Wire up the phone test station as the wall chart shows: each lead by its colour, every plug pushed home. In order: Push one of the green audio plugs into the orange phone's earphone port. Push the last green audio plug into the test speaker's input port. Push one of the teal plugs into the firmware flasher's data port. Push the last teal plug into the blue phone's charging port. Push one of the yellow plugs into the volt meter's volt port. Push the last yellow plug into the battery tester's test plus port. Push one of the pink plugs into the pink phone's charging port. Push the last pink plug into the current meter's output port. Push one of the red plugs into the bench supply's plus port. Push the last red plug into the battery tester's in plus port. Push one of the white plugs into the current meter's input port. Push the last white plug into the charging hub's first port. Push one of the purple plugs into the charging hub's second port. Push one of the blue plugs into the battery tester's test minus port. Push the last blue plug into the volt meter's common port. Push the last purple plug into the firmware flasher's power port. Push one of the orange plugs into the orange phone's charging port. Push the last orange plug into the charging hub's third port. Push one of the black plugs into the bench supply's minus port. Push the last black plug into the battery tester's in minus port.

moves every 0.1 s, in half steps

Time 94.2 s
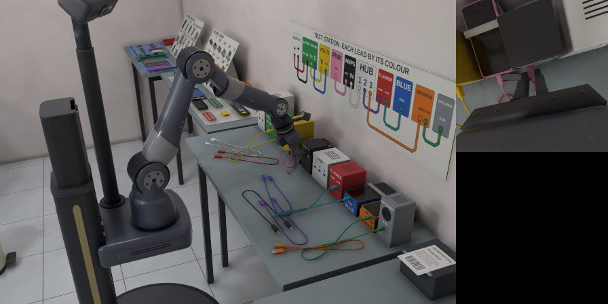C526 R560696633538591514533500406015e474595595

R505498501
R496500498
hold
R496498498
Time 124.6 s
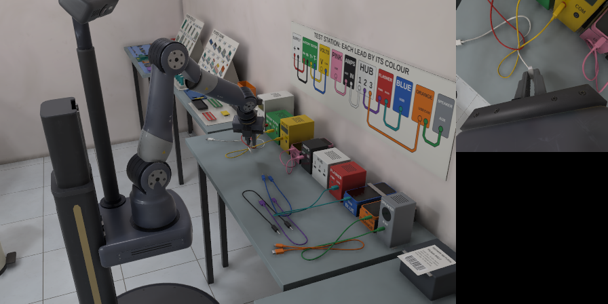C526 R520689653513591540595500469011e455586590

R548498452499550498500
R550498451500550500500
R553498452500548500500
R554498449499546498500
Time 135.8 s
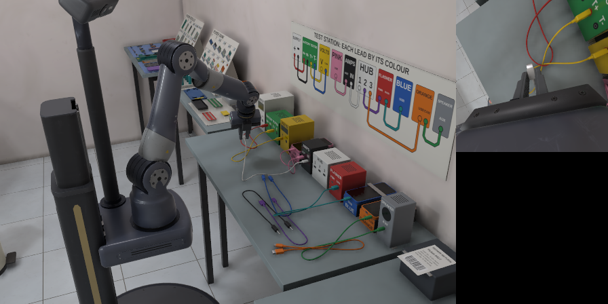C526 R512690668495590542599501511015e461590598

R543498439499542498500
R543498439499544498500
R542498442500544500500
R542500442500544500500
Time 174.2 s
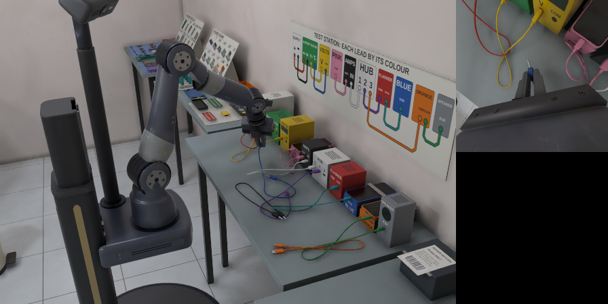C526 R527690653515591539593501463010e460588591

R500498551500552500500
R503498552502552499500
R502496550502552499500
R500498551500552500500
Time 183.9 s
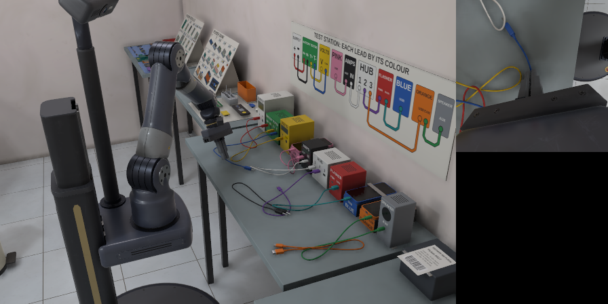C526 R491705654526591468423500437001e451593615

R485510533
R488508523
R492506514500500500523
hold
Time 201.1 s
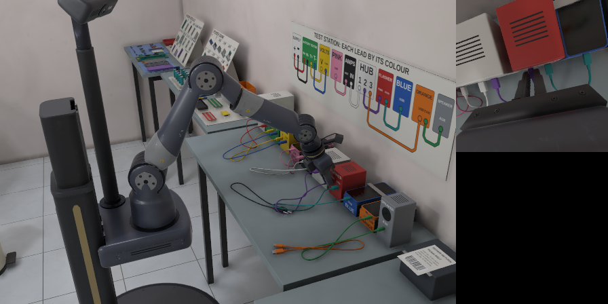C526 R578696586539591515534501406011e483597576

hold
R505498501
R496498498
R495498499
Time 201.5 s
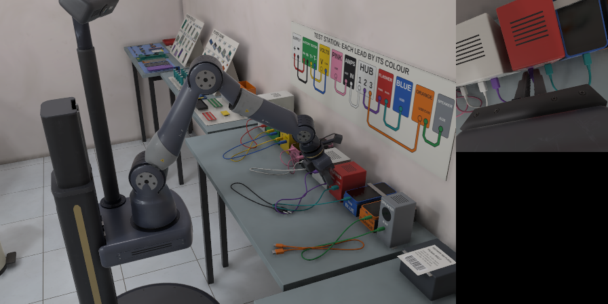C526 R578696586541590515534500406011e482597576

R495498499
hold
hold
R495498499500500500510
R495498499500500500507
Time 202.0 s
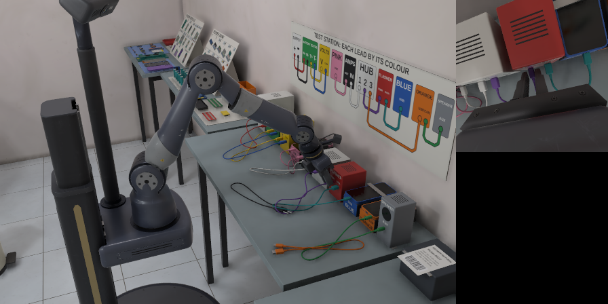C526 R578696586542590515534500406019e482596576

hold
hold
R497490499
R496474498
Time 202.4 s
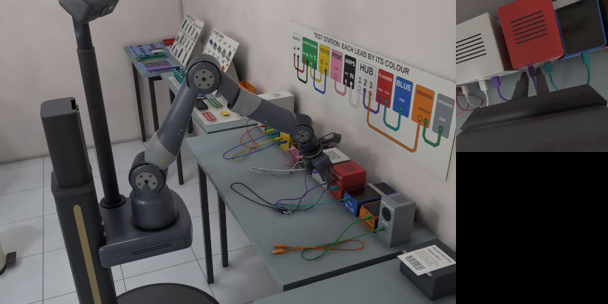C526 R577694585541590515534500406018e481596576

R486458488500504500500
R474444472500512500500
R465450461500528500500
R464472456500548500500
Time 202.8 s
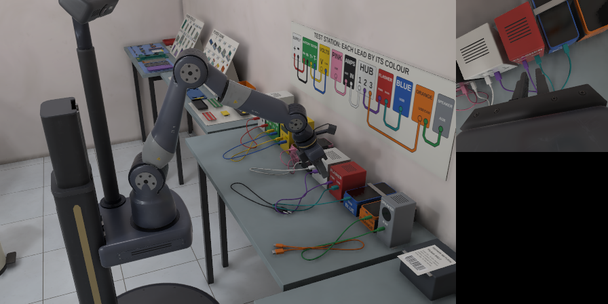C526 R572684579543590509519500402018e473591575

R466490455500560500500
R470498457500564500500
R471500459500566500500
R474498460500568500500
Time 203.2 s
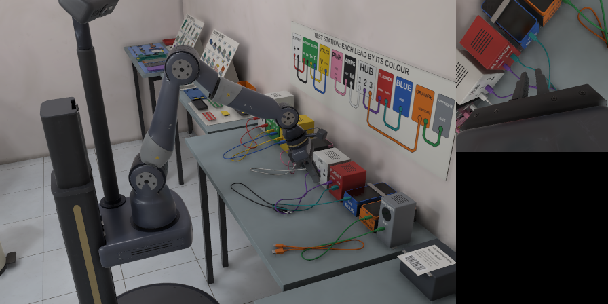C526 R565684570542590488471501404018e467589575

R475498462500568500500
R475500462500570500500
R474500464500570500500
R474498464500570500500
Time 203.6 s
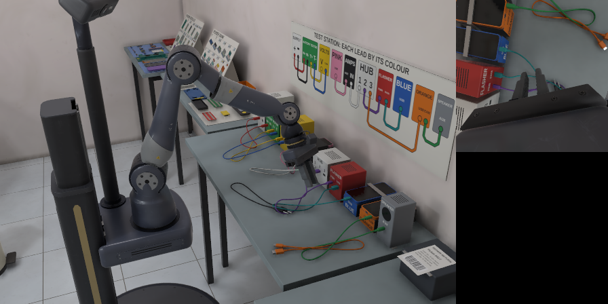C526 R560684562530590469427500431018e468589576

R477498465500570500500
R477500465500570500500
R477500465502570499500
R477498465502568499500
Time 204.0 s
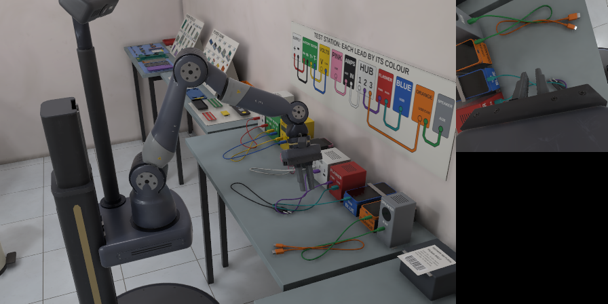C526 R555684554510590459403501478018e472591576

R476500468500568500503
R476500468500568500500
R475498466500570500500
R475498466500570500500
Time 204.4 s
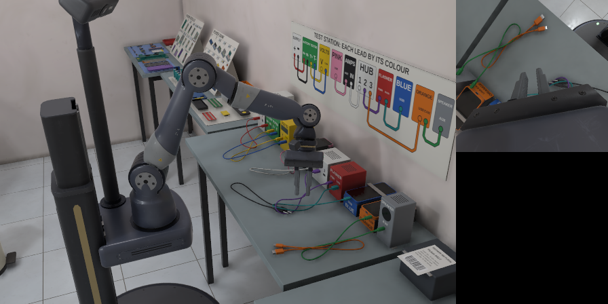C526 R550684547488590459404501529021e478594574

R477500465500568500500
R475500466500568500500
R475500466500568500500
R474498464500568500500
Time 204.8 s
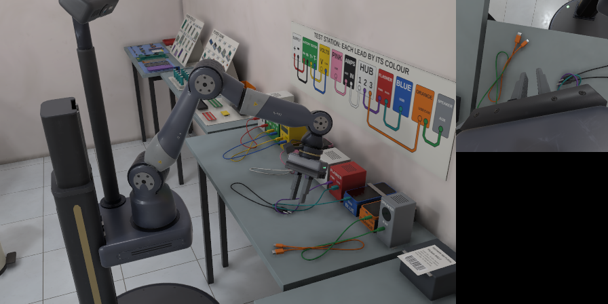C526 R545684540469591471431500573021e484598569

R473500463499568498500
R473500463499568498500
R470500462500566500500
R469498460500566500500
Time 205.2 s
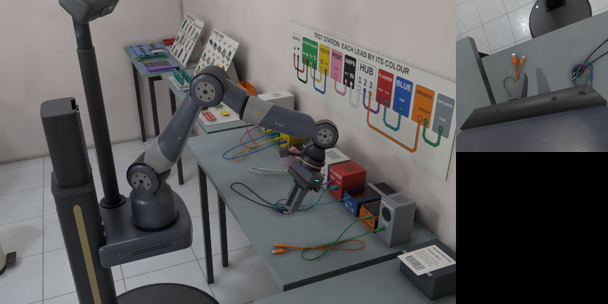C526 R539684531459591489476501597021e486600561

R468502458500564500500
R466508455500564500500
R470524457500552500500
R475544466499532498500
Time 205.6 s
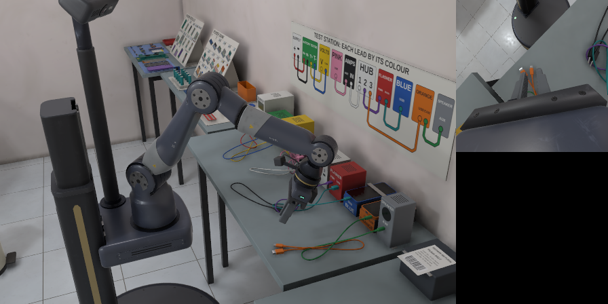C526 R532688522458591507518501598021e485602552

R483552480499514498500
R492542491
R499524498500500500500
hold
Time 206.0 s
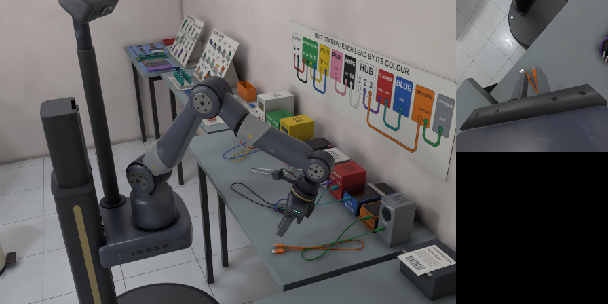C526 R531696520459591509522501598021e486604549

R497502499
hold
hold
R490502506500502500500
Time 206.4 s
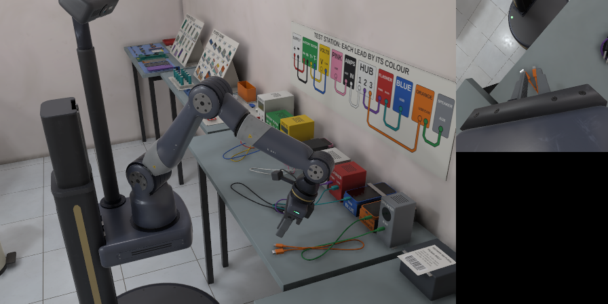C526 R531696520459591508522501598021e486604549

R478508511500504500500
R476522510500504500500
R479534508
R489542504500502500500
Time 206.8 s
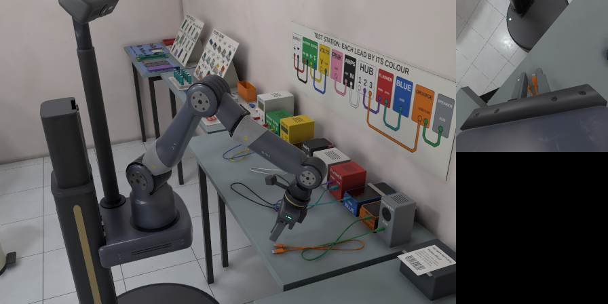C526 R526702522459591509524501597021e485603549

R500540500
R516528495
R528514492
R525504492
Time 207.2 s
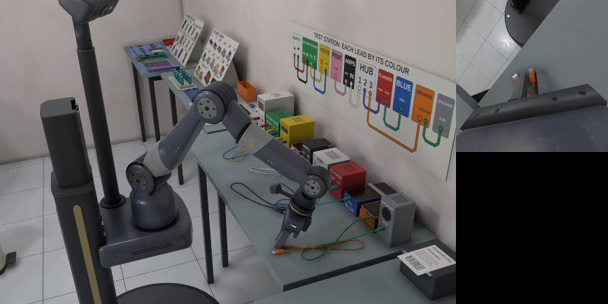C526 R530707521459591510525501597021e489607547

R514500496
R506500499
R502502499
hold
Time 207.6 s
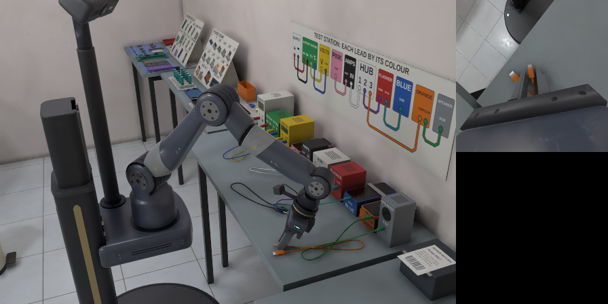C526 R532708520459591510525501597021e491609547

hold
R498500501500500500479
hold
hold
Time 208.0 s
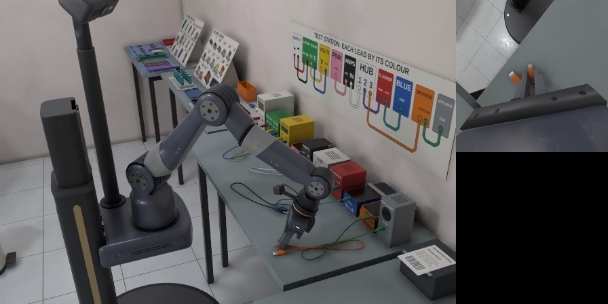C526 R532708521459591510525501597011e491609547

hold
hold
hold
R500486500
R502466499
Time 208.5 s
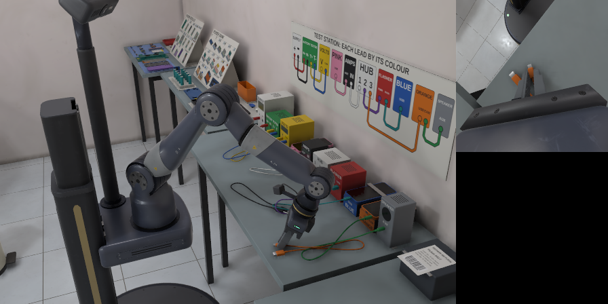C526 R532707520459591510525501597011e491608547

R507436500
R514418503500496500500
R526432508500480500500
R535462512500462500500
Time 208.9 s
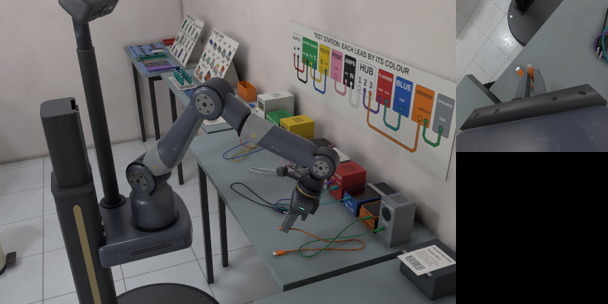C526 R535692521459591507518501598011e488605550

R538484512501448502500
R534492510500440500500
R528496509500438500500
R528498509500438500500
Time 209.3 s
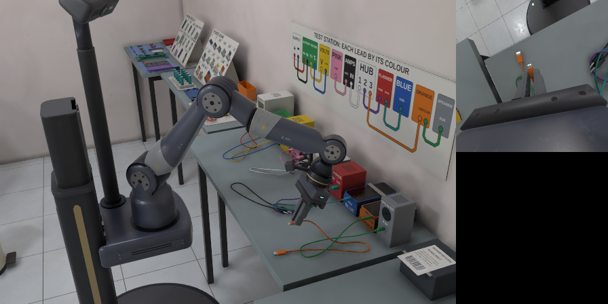C526 R543690523459591489476500597011e491606555

R526498508498440501500
R524498509500440500500
R523498507500438500500
R525498506500438500500
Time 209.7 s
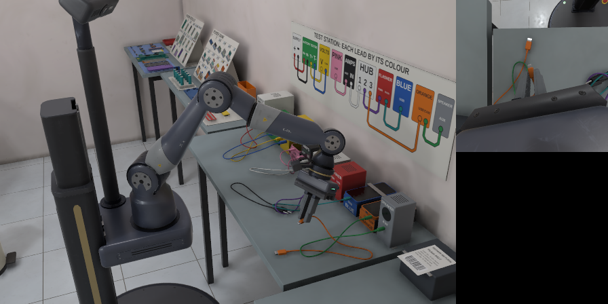C526 R549690525468591472435500576011e491604561

R523498507500438500500
R521498508500438500500
R521498508500436500500
R523498507500438500500
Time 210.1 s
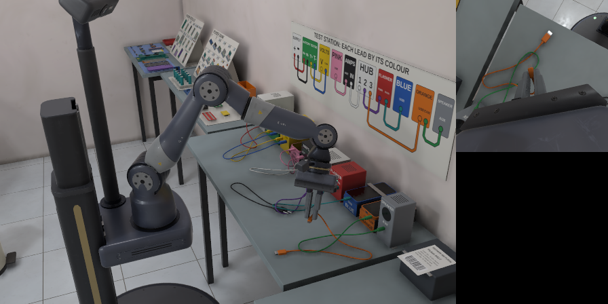C526 R554690527484590460407500538011e487601565

R521498508500438500500
R521498508499438498500
R520498507499438498500
R520498507500438500500
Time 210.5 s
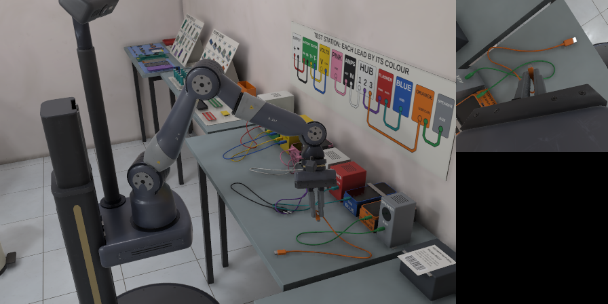C526 R559690528505590457400501491011e482597567

R521498508500438500500
R521498508500436500500
R520498507500438500500
R521500508500438500500
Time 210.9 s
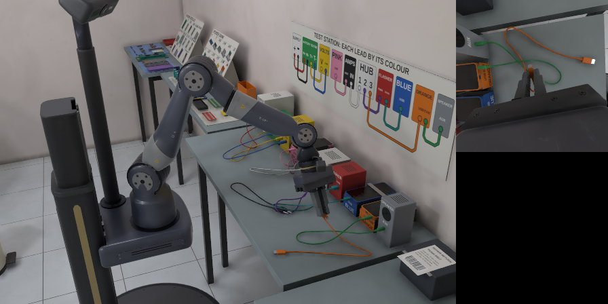C526 R564690530524590463415501447011e477594566

R523500507500438500500
R523498507500438500500
R523498507500438500500
R523498507500438500500
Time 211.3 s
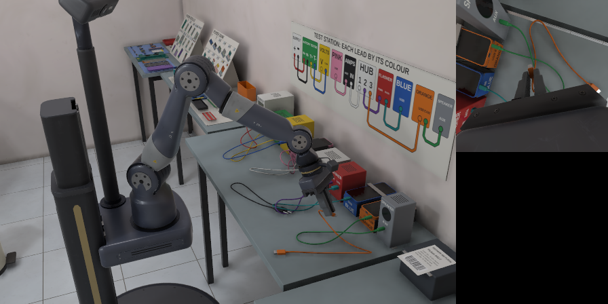C526 R569690532538590478448500414011e476593564

R526498508500436500500
R527498510500438500500
R527500510500438500500
R528502511500438500500
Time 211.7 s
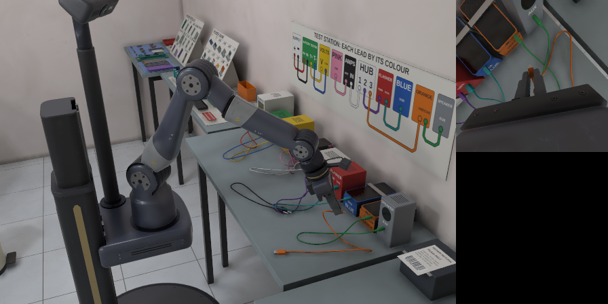C526 R575689534544590497493500400011e478596559

R531504509500438500500
R537508511500440500500
R546518514502462499500
R553526519502484499500
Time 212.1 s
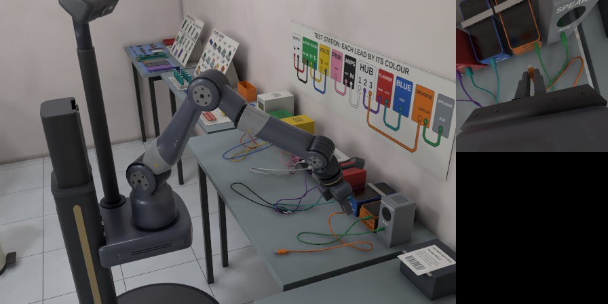C526 R583692536542590515532501405011e487602555

R545526517
R528518511
R510506505499500498500
hold
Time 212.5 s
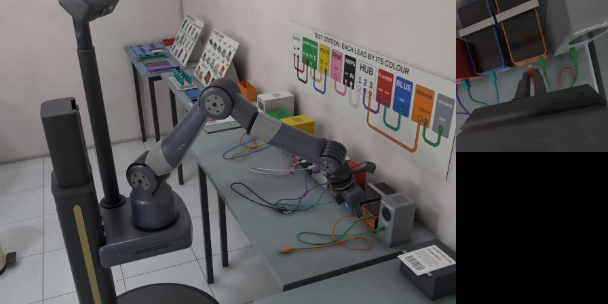C526 R590696539542590516533501406011e493607555

R497498499
hold
hold
R503498501
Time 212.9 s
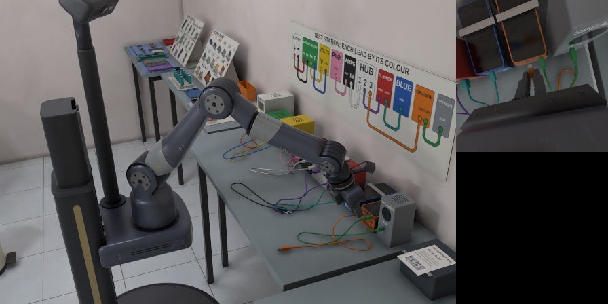C526 R590696539542589516533501406011e493607555

R507498500
R511498503
R515498505501500497500
R520500509502500492500
